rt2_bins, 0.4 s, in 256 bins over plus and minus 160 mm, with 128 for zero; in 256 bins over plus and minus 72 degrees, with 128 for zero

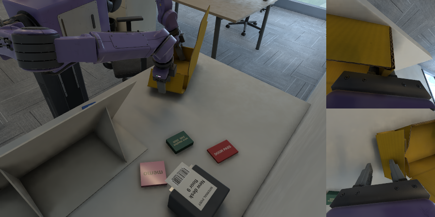R 493 17 81, -4 28 -96, -15 95 28, 49. L 435 340 25, 45 8 -89, -16 99 1, 13. Base. Camera 774 -587 596, -30 65 -70, 88 47 5

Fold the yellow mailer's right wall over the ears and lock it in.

0 122 169 128 140 130 128 121 128 128 128 128 128 128 242 128 128 128
